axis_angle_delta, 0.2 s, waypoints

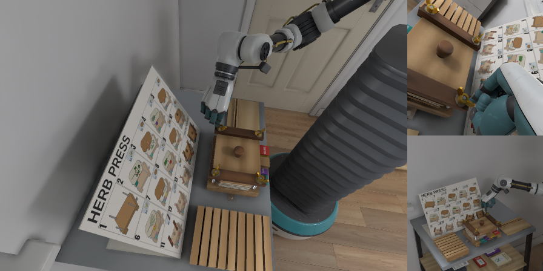R 486 -377 121, 1 -1 -100, 89 46 1, 0, tips 21 44 80, 16 57 127, 7 44 74, -10 41 66, -22 39 60. Base. Camera 841 -142 608, -46 -37 -80, -70 71 8

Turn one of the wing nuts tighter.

position: -1.3 0.2 -0.4; rotation: 0.00 0.19 -0.98 6.1; thumb: 0.0 0.0 0.0; index: 0.5 -2.6 -1.0; middle: 0.0 -0.1 0.1; ring: 0.0 0.0 0.1; little: 0.0 0.0 0.0
base: 0.0 0.0 0.0
